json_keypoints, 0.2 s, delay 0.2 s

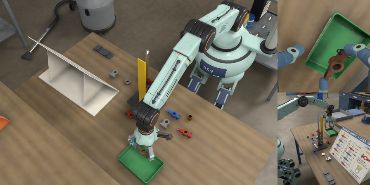R 640 -49 106, -1 0 -100, 99 -17 -1, 80, tips 0 -47 147, 42 24 147, -42 23 147. Base. Camera 1076 217 1171, -49 -33 -80, -53 85 -2
{"arm": {"points": [640.4, -49.0, 226.1, 590.6, -40.4, 106.4, 688.9, -56.9, 105.8], "thumb": [0.0, -47.0, 146.8], "index": [42.2, 23.7, 146.8], "middle": [-42.1, 23.5, 146.7]}, "base": [0.0, 0.0, 0.000]}

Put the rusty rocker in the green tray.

{"arm": {"points": [649.1, -44.3, 181.6, 607.8, -36.8, 61.4, 691.4, -50.9, 61.8], "thumb": [0.0, -47.0, 146.9], "index": [20.6, 19.8, 142.7], "middle": [-20.6, 20.5, 142.7]}, "base": [-0.2, 0.1, 0.000]}
